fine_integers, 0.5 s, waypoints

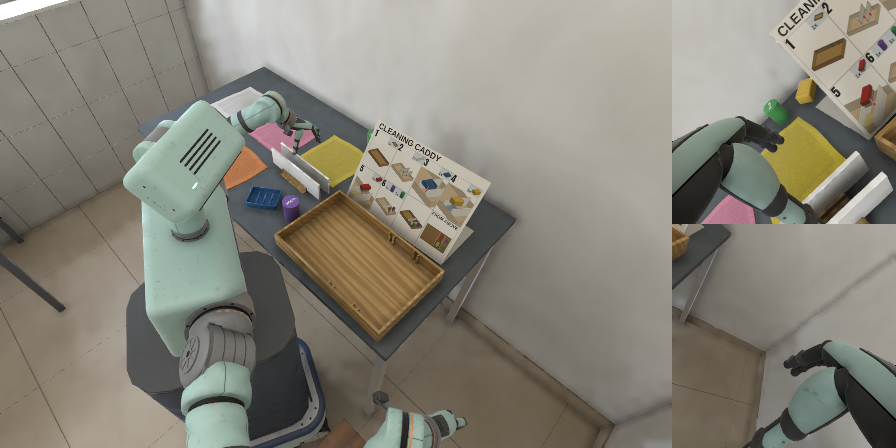R 364 -424 1003, 0 0 -100, 100 0 0, 81, tips 13 -10 103, 18 89 104, 3 90 105. L 369 479 1000, 3 -11 -99, -93 -36 1, 81, tips 13 10 103, 18 -89 104, 3 -90 105. Base. Camera 133 -517 1858, 20 59 -78, 95 -32 0
36421,-42448,100309,-22185,-22222,16,8060,1259,-1032,10330,1784,8896,10429,338,8961,10529,36929,47924,100022,25201,-17369,1382,8060,1276,1031,10332,1777,-8902,10426,343,-8951,10525,0,0,0

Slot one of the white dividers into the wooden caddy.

36457,-42455,100305,-22191,-22220,15,8060,1258,-1031,10331,1785,8896,10429,337,8961,10529,33033,50248,103196,26439,-16966,-26,8060,1276,1031,10332,1779,-8902,10426,345,-8951,10525,7,-11,0
